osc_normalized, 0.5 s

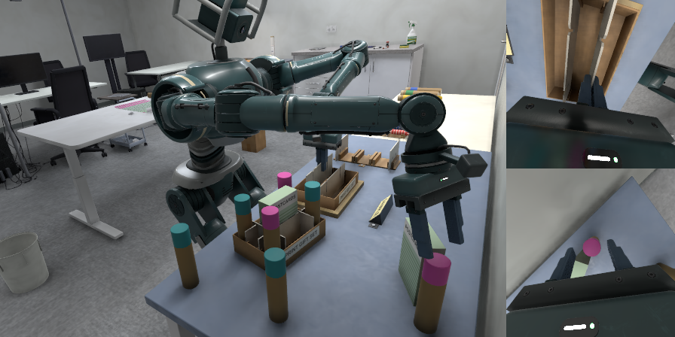R 692 -292 187, 29 -17 -94, -50 -87 0, 59. L 319 94 91, 0 0 -100, -100 1 0, 2. Base. Camera 708 -789 527, -55 73 -41, 82 57 -8

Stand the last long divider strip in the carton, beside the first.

[0.000, 0.000, 0.000, 0.000, 0.000, 0.000, -0.08, -0.001, -0.003, -0.147, 0.000, 0.000, 0.000, 1.00, 0.000, 0.000, 0.000]
